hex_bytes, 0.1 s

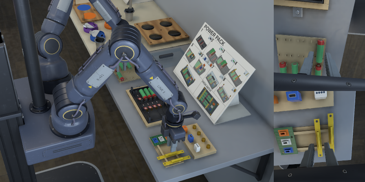R 154 1101 1033, 0 100 0, 35 0 -94, 22. L -58 1101 1548, 0 100 0, -93 0 -36, 25. Base. Camera 1169, 1 63 78, 100 -2 0

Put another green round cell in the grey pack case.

800800800800800800CDF7F67FF7FF800800800C55800800800
